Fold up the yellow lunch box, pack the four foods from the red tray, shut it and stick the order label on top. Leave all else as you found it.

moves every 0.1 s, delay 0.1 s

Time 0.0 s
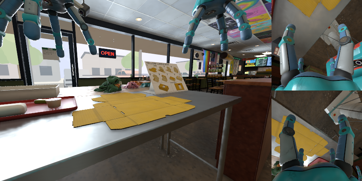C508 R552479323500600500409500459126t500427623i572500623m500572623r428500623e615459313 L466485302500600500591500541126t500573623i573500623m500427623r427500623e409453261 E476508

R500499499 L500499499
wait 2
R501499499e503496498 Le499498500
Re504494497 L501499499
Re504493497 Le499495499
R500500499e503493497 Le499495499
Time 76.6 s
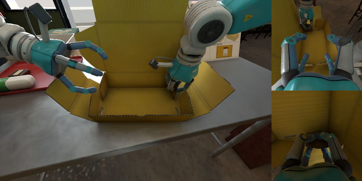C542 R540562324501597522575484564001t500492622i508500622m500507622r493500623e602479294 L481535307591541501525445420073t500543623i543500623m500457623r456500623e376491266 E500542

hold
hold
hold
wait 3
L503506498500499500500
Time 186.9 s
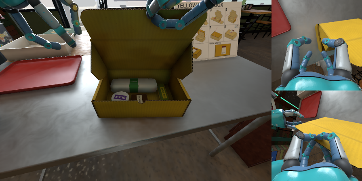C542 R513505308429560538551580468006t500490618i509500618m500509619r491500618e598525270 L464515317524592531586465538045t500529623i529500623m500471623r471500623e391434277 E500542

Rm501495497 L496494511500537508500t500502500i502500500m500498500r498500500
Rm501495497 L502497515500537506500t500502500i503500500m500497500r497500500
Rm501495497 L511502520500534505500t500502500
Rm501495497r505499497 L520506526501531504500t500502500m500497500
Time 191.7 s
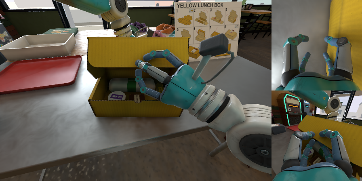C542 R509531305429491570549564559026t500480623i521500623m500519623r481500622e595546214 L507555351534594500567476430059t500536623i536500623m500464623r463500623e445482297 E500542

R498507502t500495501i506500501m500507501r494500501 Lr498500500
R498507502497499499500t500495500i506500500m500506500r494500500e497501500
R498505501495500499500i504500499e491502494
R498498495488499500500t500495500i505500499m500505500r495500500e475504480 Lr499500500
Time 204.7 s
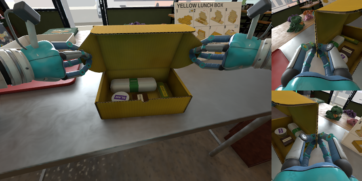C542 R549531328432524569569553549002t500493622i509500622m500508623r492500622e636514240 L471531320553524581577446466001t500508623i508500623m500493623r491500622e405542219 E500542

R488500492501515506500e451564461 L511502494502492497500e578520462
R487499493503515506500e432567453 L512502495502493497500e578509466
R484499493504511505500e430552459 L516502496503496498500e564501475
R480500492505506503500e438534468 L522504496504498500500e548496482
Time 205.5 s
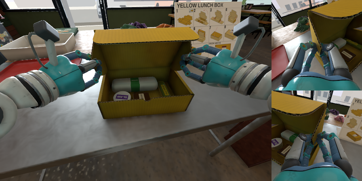C542 R542535321454513588576557531003t500490623i511500621m500506622r488500625e596545210 L478534315537514592581447476001t500509623i510500622m500494622r489500624e449544195 E500542

R489521490500496497500 L513526491e494499492
Le493502498
hold
R500500501500500500500 L500500501500500500500
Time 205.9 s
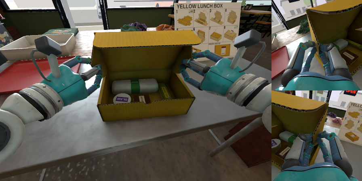C542 R542536320455508589576557533003t500490623i513500622m500507622r489500625e593546207 L478535314536508593581447473002t500508623i513500624m500492623r491500624e448544193 E500542

hold
hold
R496501500
hold
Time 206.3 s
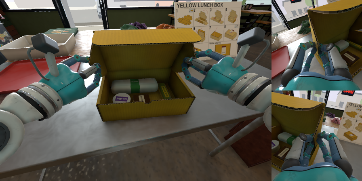C542 R543535320457507590576557532002t500492622i511500622m500507622r490500624e592546206 L478534314534507594581447475002t500507622i512500624m500492623r491500623e449543193 E500542

R496500500499497498500 L502501500499503502500
R497499500498496498500 L503500501498505502500
R497498500498495498500e511497507 L504499501497507502500e495502507
R497497500498495498500 L506498502497507502500e497501509
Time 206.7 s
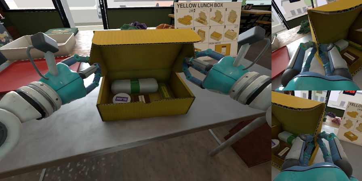C542 R544535320455509589576557532002t500492622i511500622m500507622r490500624e594545207 L478534314537509593580447473002t500507623i512500624m500492623r491500624e449544194 E500542

R496496500498495498500e507498507 L508497502498507502500e495503510
R494497499e502500505 L510498501498508502500e493504510
R491498498e497501503 L512499501498508502500
R489498498e495501503 L514499501499508502500
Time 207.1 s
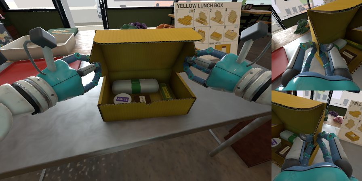C542 R544535320453511588575557533002t500491623i511500622m500507622r489500625e594545207 L478534314542512590579446470002t500508623i512500624m500492623r490500624e448545196 E500542

R489498499500496499500e496501504 L514500501499507502500
R489498499 L513500500
hold
hold
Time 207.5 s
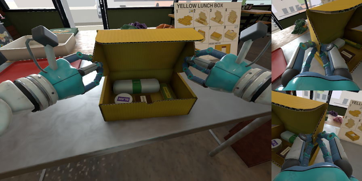C542 R544535320454511588575558532003t500490623i512500622m500507622r489500625e591546207 L479534315544513589578446469002t500508623i512500624m500493623r490500624e447545197 E500542

R491495501 L509497502
R493493503e504501511 L507494504
R494491504e502501511 L506492506
R494491505e502501511 L505492507
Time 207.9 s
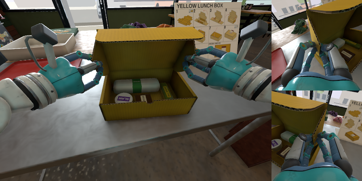C542 R544534321454511588575558532003t500491623i512500622m500507622r489500625e590546208 L479533316545513588578446468002t500508623i512500624m500493623r490500624e447545199 E500542

R493491505 L506492507
R493491506 L509493507
R493493504 L511494506
R492494502 L513495504
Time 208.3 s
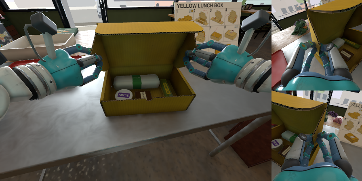C542 R545531324453512588575557533003t500491623i511500622m500507622r489500625e589547211 L479530319545513588578446468002t500508623i512500624m500493623r490500624e448546203 E500542

R490495501 L514496502
R489496500 L516497502
hold
hold
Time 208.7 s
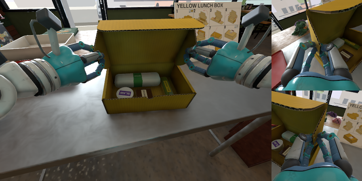C542 R545531325454511588575558532003t500490623i512500622m500507622r489500625e588547211 L480530320544513589578446469002t500508623i513500623m500493623r490500624e450545203 E500542

hold
R489497498 L513499500i476500486m500521485r523500484
R490498498501496498500 Lt500489493i479500489m500516490r518500488
R491498499 Lt500496498i489500496m500505497r508500495
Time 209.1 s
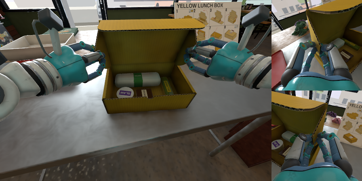C542 R545531324455511588575558531003t500490623i512500622m500507622r489500625e588547211 L481530320544513589578446469002t500508623i513500623m500493623r490500624e451545203 E500542

R491497499500496499500 L513498500t500504500i499500499m500495500r498500499
R492497499500496499500 Lt500505500i501500500m500494501r498500499
R493497499 Lt500504500m500492501r498500498e489503509
R494498499501497498500 L509499500t500505500i502500501m500493501r498500498
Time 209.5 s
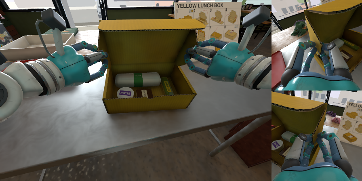C542 R545531324455511589575559530003t500491623i511500622m500507622r489500625e587547211 L482530320545513588578446468010t500513623i513500622m500490623r485500625e450546204 E500542

R494498500 Lt500505499i505500501m500495500r498500497
R495497499500497499500 L509499500i506500502m500496500r498500497
R496497499500498500500 Lt500501500i507500503
Li508500505
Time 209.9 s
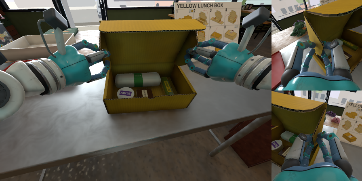C542 R546531324456511589575559529003t500491623i511500622m500507622r489500625e586547210 L483530320546513588577446467021t500518623i513500620m500483623r481500623e449546204 E500542

Li509500505
Li509500505r502500498
Li510500506
Lr502500499
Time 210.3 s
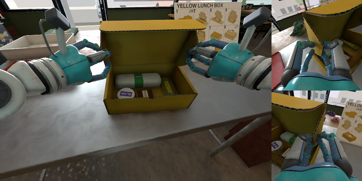C542 R546531324456511589575559529003t500491623i511500622m500507622r489500625e586547210 L483530320546513588578446467021t500517623i515500620m500483623r481500623e449546204 E500542

Li511500506r503500499
L506499500t500501500i512500506m500499500r501500499
L508500499500503502500i513500506
R493498499501497499500 L510499499500504502500t500502500i513500505m500498500r500500499
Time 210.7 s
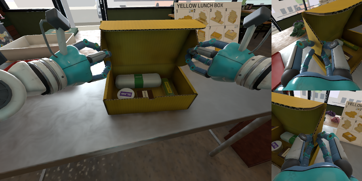C542 R546531324456512589575559529003t500491623i511500622m500507622r489500625e586547210 L484530320547513587578447467022t500518623i520500623m500482623r481500623e449546204 E500542

R492498499 L510499498500505502500t500502500m500498500
R492499499e498500502 L511499499500505501500
R492502500e496501502 L510502501i504500502
R492506502e499501503 L508505503500504502500i501500501r502500498
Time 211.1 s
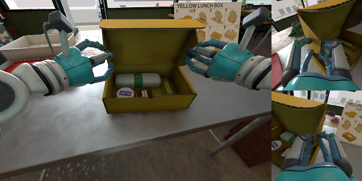C542 R545531325456511589575559529003t500491623i511500622m500507622r489500624e584547210 L486531320549513586576446465027t500521624i530500626m500481623r479500623e448546205 E500542

R493508503502497499500 L505506503i496500500
R495508502503497499500 L504506502t500495498i494500499r500500501
R495509497507498499500 L505506498t500493497i492500498
R496509494509498500500 L505505495t500492497i490500498
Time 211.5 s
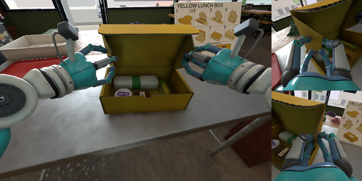C542 R545535325456506590575557533002t500491623i511500622m500507622r490500624e587547209 L486535320550514586577447464031t500525625i530500626m500480623r480500623e446547205 E500542

R496507495506498500500 L505502495t500491497i487500497
Lt500491496i485500496
L505498500t500491496i483500496
Lt500490496i482500495
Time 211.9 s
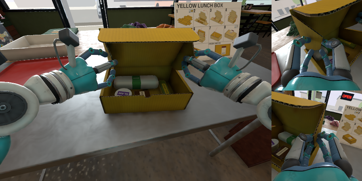C542 R545536324456501590575556536003t500491623i511500622m500507622r490500624e590546208 L486536319550514586577447464029t500523624i529500625m500480623r480500623e445546204 E500542

Lt500490496i482500495
R495504498 L505501498i481500494
R494506496 L505504496t500489495i481500494
R494509495 L505505496i482500494
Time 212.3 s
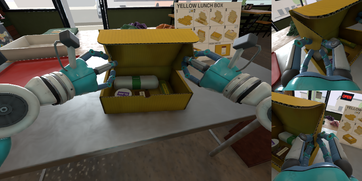C542 R545537324456501590575556536003t500491623i511500622m500507622r490500624e590546208 L486537318550513586577447464028t500522624i520500623m500480623r480500623e444546203 E500542

R494510495 L503505496499502501500t500489495i485500495
R497511495 L499506497497501500500i495500498
R498511495 L498505497497501500500t500498499i499500500
R498509497 L498503499t500501500i504500502
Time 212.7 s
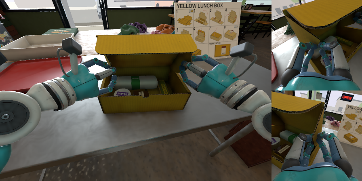C542 R543540322456499590574555537003t500491623i510500622m500507622r489500624e592546207 L486540317551516584576446464019t500513620i507500618m500480623r480500623e443546202 E500542

Lt500502501i507500503
L500499501t500503502i509500504
Lt500503502i510500504
Lt500504502i510500504
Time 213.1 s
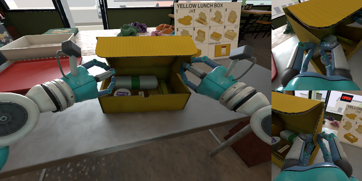C542 R543540322456499590574555537003t500491623i510500622m500507622r489500624e592546207 L486540317551516584576447464022t500516622i513500621m500480623r480500623e443546202 E500542

Li510500503
Lt500503501i509500503
Lt500503501i508500502
hold
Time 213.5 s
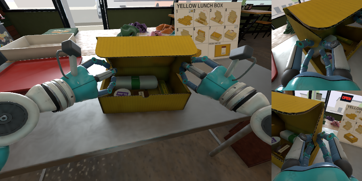C542 R543540322456499590574555537003t500491623i510500622m500507622r489500624e592546207 L486540317551516584576446464026t500520623i520500623m500480623r480500623e443546202 E500542

hold
hold
L493497493i504500501m500499500r499500500
L486496486499500500500i505500501
L482495484498500500500
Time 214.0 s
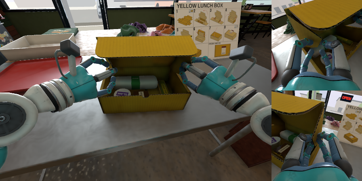C542 R543540322456499590574555537003t500491623i510500622m500507622r489500624e592546206 L484539315551516584576446464027t500521623i523500624m500480623r480500623e440546199 E500542

L482493486496500500500t500503500i504500500m500496500r496500500
L482489491491499500500
L481485497486498501500t500504500i501500499m500496500r496500500
L481482501481498501500t500504500m500496500r496500500
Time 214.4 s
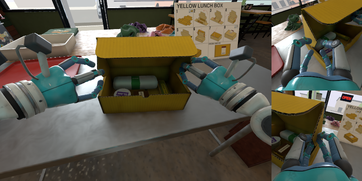C542 R543540322456499590574555537003t500491623i510500622m500507622r489500624e592546207 L476536309551525583577443470033t500523623i527500624m500477623r477500623e441546198 E500542

L481481503479497501500t500504500m500496500r496500500
Rt500515491i479500488m499479486 L481480504478496502500t500505500i502500500m500495500r495500500
L483480504478495502500t500503500e500502558
L489480505478494502500t500505500i505500500m500495500r495500500e488498564
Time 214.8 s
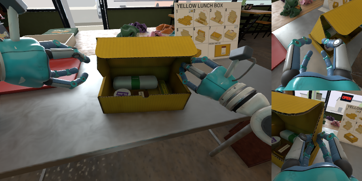C542 R543540322456499590574555537003t500491623i510500622m500507622r489500624e592546206 L468528310547550573579439492042t500528624i528500623m500473623r472500623e444547218 E500542

L496480505478494502500t500503500i504500500e482493567
L503482504481494503500t500506500i506500500m500494500r494500500e485489561
L508484504484495503500e484485554
L512483505486496502500i504500500m500496500e456477559
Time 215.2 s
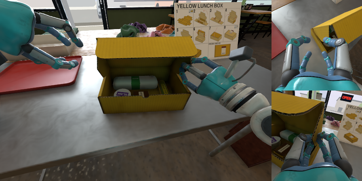C542 R543540322456499590574555537003t500491623i510500622m500507622r489500625e592546206 L468521312539571559580443516052t500533624i533500623m500468623r467500623e437543244 E500542

L516483506485495502500t500504500i504500500m500496500r496500500e432459570
L517484506483494503500t500501500i501500500m500499500r499500500e438443572
L519482505481493504500t500505500i505500500m500495500r495500500e463435565
L522480505480492504500t500501500i501500500m500499500r499500500e486433557
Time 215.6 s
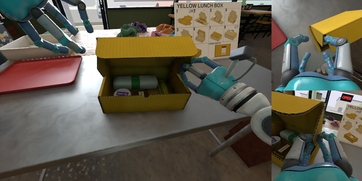C542 R544540322456499590574555537003t500491623i510500622m500507622r489500625e592546206 L474515313531585543581453535059t500537624i536500624m500464623r464500623e414521274 E500542

L524481506480491505500t500506500i507500500m500493500r493500500e502439547
Rt500516490i480499488m499479485r525499482 L524482507481491505500t500501500i501500500m500498500r498500500e513447537
Ri480499488m499479485r525499482 L524486507482492505500t500507500i508500500m500492500r492500500e520456528
Ri480499488m499479485r525499482 L525492507483493505500t500501500i501500500m500499500r499500500e524464521
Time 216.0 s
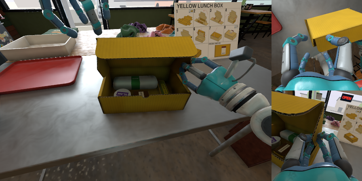C542 R543540322456499590574555537003t500491623i510500622m500507622r489500625e592546206 L484508315519596519578473557067t500541624i540500624m500460623r460500624e418497291 E500542

Ri480499488m499479485r525499482 L526499508484493505500t500508500i508500500m500492500r492500500e526473515
Ri480499488m499479485r525499482 L526505509486494505500t500501500i502500500m500498500r498500500e527478511
Ri480499488m499479485r525499482 L526509508487495505500t500508500i509500500m500491500r491500500e526478509
Ri480499488m499479485r525499482 L526511508487495505500t500501500i502500500m500498500r498500500e527476508
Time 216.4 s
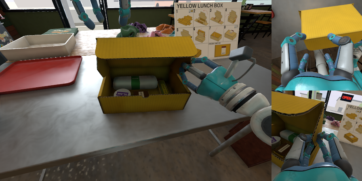C542 R543540322456499590574555537003t500491623i510500622m500507622r489500625e592546206 L495508318509600498573495568078t500546624i545500624m500455623r455500624e430486297 E500542

Ri480499488m498479485r526499482 L524511508488495505500t500508500i508500500m500492500r492500500e528478506
Ri480499488m498479485r526499482 L523512508490495505500t500502500i503500500m500498500r498500500e530482503
Ri480499488m498479485r526499481 L516513504494497504500t500503500m500497500r497500500e520487501
Ri480499488m498479485r526499481 L509515499499498502500t500499499i500500499m500501499r500500499e506495500
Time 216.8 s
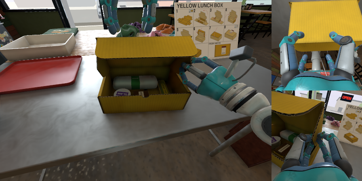C542 R543540322456499590574555537003t500491623i510500622m500507622r489500625e592546206 L505514321502598481568513573089t500551624i551500624m500449623r449500624e441477298 E500542

Ri480499488m498479485r526499481 L503516496503499500500t500496500i497500500m500504500r503500500e495498501
Ri480499488m498479485r526499481 L500516495504500500500t500499500i500500499m500501500r500500499e491497501
Ri480499488m498479485r526499481 L500511496503500500500i499500500r501500500e492498500
Ri480499489m498479486r526499482 L500504498
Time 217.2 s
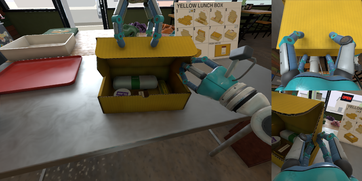C542 R543540322456499590574555537003t500491623i510500622m500507622r489500625e592546206 L506521320501599484567511574085t500549624i550500623m500451623r450500623e439476299 E500542

Ri480499489m498479486r526499482
Ri480499489m498479486r526499482
Rt499516490i480499489m498479485r526499481
Rt499516490i480499489m498479485r526499481
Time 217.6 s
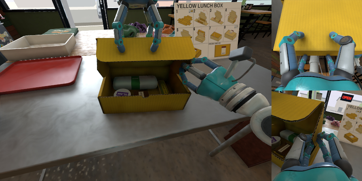C542 R543540322456499590574555537003t500491623i510500622m500507622r489500625e592546206 L506522320501599485566511574087t500550624i550500623m500450623r450500623e439476299 E500542

Rt499516490i480499489m498479485r526499481
Rt499516490i481499489m498479485r526499481 L499500501
Rt499516490i481499489m498479485r526499481
Rt499516490i481499489m498479485r526499481
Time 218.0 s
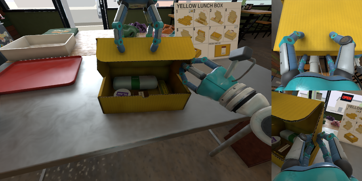C542 R543540322456499590574555537003t500491623i510500622m500507622r489500625e592546206 L506522320501599485566511574087t500550624i550500623m500450623r450500623e439476299 E500542

Rt499516490i481499489m498479485r526499481
Rt499516490i481499489m498479485r526499481 Lr501500500
Rt500511494i487499493m498486491r518499489
R499503500t500503499i497500499m500497498r505500498
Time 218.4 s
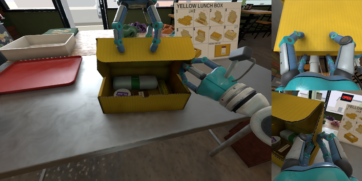C542 R543540322456499590574555537003t500491623i510500622m500507622r489500625e592546206 L506522320501599485566511574087t500550624i550500623m500450623r450500623e439476299 E500542

R499501500t500499500i501500500m500501500r499500500
R499500500t500498500i502500500m500502500r498500500 Lr502500500
R499499500t500500499i501500500m500501500r500500499
R499498499t500499499i501500500m500502500r499500499
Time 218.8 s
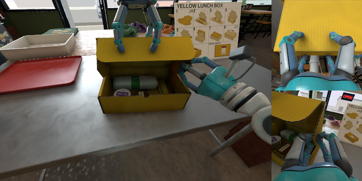C542 R543540321455501589574555537006t500489623i512500622m500508622r487500625e592546206 L506522320501599485566511574087t500550624i550500623m500450623r450500623e439476299 E500542

R500496497t500495499i505500500m500507500r494500499
R502495489t500492500i509500501m500510500r492500498
R506495483t500494500
R510496481t500495501m500507501
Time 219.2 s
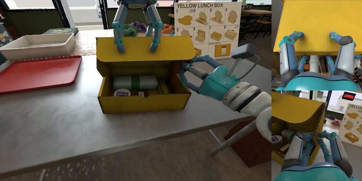C542 R544539318454502589575555537018t500484623i517500622m500514622r482500624e593545202 L506522320501599485566511574087t500550624i550500623m500450623r450500623e439476298 E500542

R515494484500500499500t500496501m500506501r497500500
R522491491498499497500t500497500i502500500 L500500499501500500500
R527487501495498492500t500496499i503500500m500505500r497500500 L500500498502500500500t500499500r501500500
R526482514491496484500t500497500 L500501497503500501500
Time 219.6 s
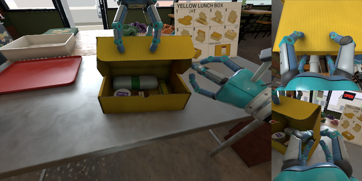C542 R552537313453506588576553537029t500479623i521500623m500521623r479500623e601542199 L506522320501599486566510574087t500550624i550500623m500450623r450500623e438476299 E500542

R522478524487493477500t500496500i504500500m500504500r496500500 L500502496504500501500
R516477531484491474500m500503500 L500503496505499500500t500499499
R507479535483489474500t500496500i504500500m500504500r496500500 L501504495506499500500i497500500m500503500r503500500
R493482539483487474500 L501504494506500500500t500495500i491500500m500509500r509500500
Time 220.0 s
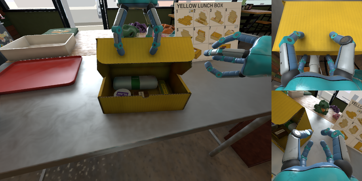C542 R560527327452543576587530538038t500474623i525500623m500525623r475500623e614537228 L506523318501600493566504575086t500550623i550500623m500450623r451500623e437477299 E500542

R482486541483486476500t500496500i504500500m500504500r496500500 L500505494506500500500t500494500i490500500m500510500r510500500
R475490541484485479500 L500505494505500501500m500507500r508500500
R469494539485484481500t500497500i504500500m500504500r496500500 L500504494505500501500t500498500i494500500m500503500r504500500
R466500535486485484500 L501504494505500500500i497500500m500499500r501500500
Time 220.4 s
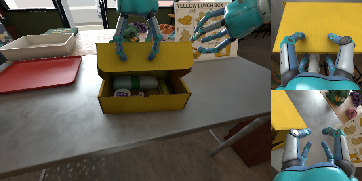C542 R552524342456571555585514551045t500471623i529500623m500528623r471500623e612519267 L506525316500600501566500575075t500545623i546500623m500457623r457500623e435478298 E500542

R464506530488486488500t500496500i504500500m500505500r496500500 L501504494505500500500t500501500i498500500m500498500r499500500
R463514525490488490500t500497500e459478537 L501503495504500500500t500502500i499500500m500497500r498500500
R462520522491489492500t500496500i504500500m500504500r496500500e456483529 L501503496503500500500
R462522520492490493500m500503500e455482525 L500502496503500500500i500500499m500497500r497500500
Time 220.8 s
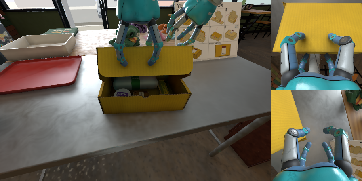C542 R536530354461587531575510565053t500467623i532500623m500533623r468500623e595508285 L506527315500600508566494575077t500547623i547500623m500456623r456500623e435478298 E500542

R464523518493491494500t500497500i504500500m500503500r496500500e454481521 L500503496503500500500t500502500i501500500m500497500r496500500
R469523513494492496500 L500502497503500500500i502500500m500496500r496500500
R476523507496495497500r498500500 L500502497
R485523500498498498500 L500501498501499500500t500501500
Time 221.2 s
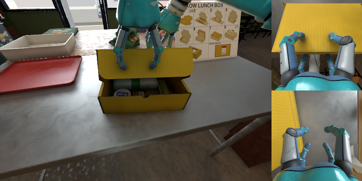C542 R521540361464592516567513573059t500464623i536500623m500536623r464500623e577501292 L506528314499599512566491574083t500548623i549500623m500452623r452500623e434479298 E500542

R491522495 L500501498501499500500
R494522493 L500501498501500500500
R495520494500500500500
R496511496
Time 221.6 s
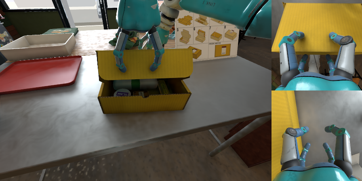C542 R517551359466593515566512574059t500464623i537500623m500536623r464500623e574504290 L506529313499599514566490574084t500549623i550500623m500451623r451500623e434479298 E500542

Li499500500
hold
R501498500
L500501498503500501500t500499500i498500500m500502500r502500500
